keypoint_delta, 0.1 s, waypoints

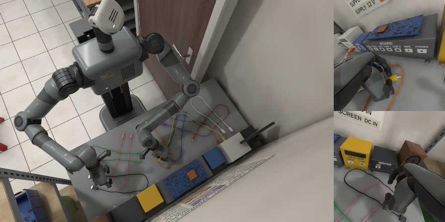R -213 1205 88, 23 97 12, 14 9 -99, 13, tips 17 26 108, 26 67 109, 6 44 75, -13 40 67. L 58 1295 198, -8 99 -15, -98 -4 21, 0, tips 17 -34 108, 25 -56 110, 6 -45 64, -13 -42 57. Base. Camera 1342, 7 93 36, 100 -7 0

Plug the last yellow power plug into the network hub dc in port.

R502500500497501500497501500t500500500i500500500m500500500r500500500 L534429537504500496505500499t506474483i498525478m500500500r500501501 B500500500
